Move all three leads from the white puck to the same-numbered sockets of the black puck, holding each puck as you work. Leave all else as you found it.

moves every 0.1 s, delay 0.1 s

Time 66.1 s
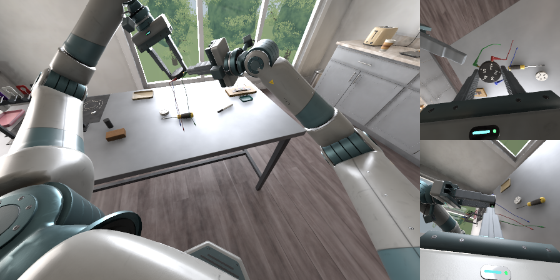C546 R481548388423531556543590511000e593571308 L470556399544589510410544499059e390548348

R491502504 L500499497499499500500
R487504507
R487505509 L500499498
R488505508 L501499498500499500500
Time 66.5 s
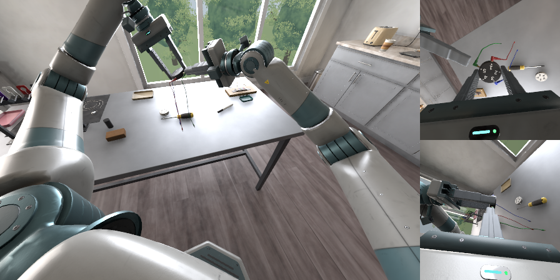C546 R479549390423531556543590511000e591571309 L469556399544589510410544498059e390548348

R490504506 L501498498
R492502504
R492502503
R493502502
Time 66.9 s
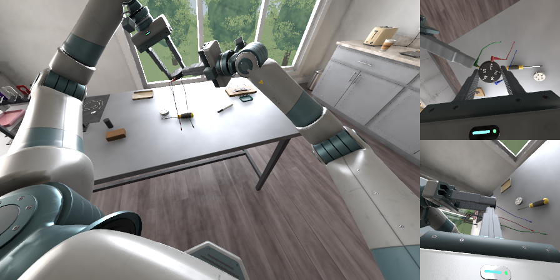C546 R476550392423531556543589511000e588571310 L469556399542590511410543496059e390548348

R493502503 L505497496
hold
R495501502
R497500500
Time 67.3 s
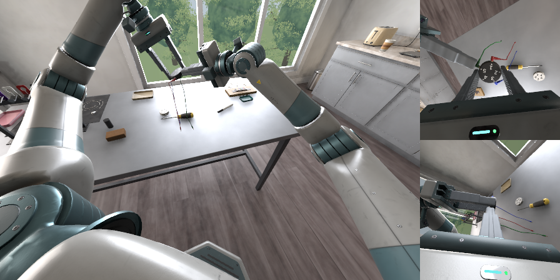C546 R475551393423531556544589510000e587571310 L468556399542590511410543496059e390548348

R499499497
R506496492
R514493488
R518491485
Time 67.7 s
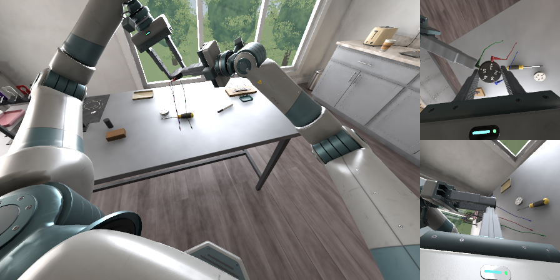C546 R476551392423531556544589510000e588571310 L469556399543590511410543497059e390548348

R520491485
R514493488
hold
hold
